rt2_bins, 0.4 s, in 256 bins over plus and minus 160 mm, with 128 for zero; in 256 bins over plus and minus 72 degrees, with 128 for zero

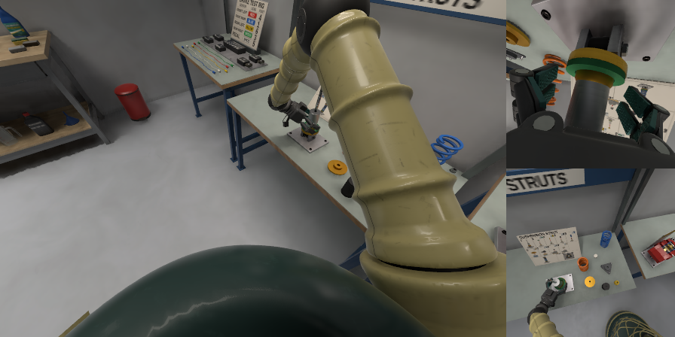R 894 -250 104, 11 -81 -57, 99 13 0, 105. Base. Camera 127 4 660, 63 4 -77, 6 -100 0

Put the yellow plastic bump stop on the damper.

0 111 158 158 129 128 127 15 128 128 128
